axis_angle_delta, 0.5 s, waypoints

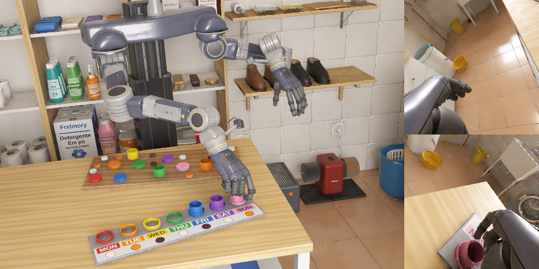R 740 -94 20, 0 0 -100, 99 15 0, 29, tips 15 16 108, 16 76 110, 6 44 64, -10 42 57, -22 41 52. L 463 279 112, 0 0 -100, -100 1 0, 96, tips 15 12 123, 21 -106 124, 4 -106 125, -13 -107 122, -28 -104 102. Base. Camera 1666 -649 691, -82 41 -40, 47 88 -7

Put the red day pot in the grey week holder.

right position: -5.7 2.3 3.4; rotation: -0.02 0.00 1.00 6.4; gripper: 3.5; thumb: 0.0 -0.4 0.4; index: 0.0 0.7 0.4; middle: 0.0 -0.1 0.9; ring: 0.0 -0.2 0.9; little: 0.0 -0.1 0.6
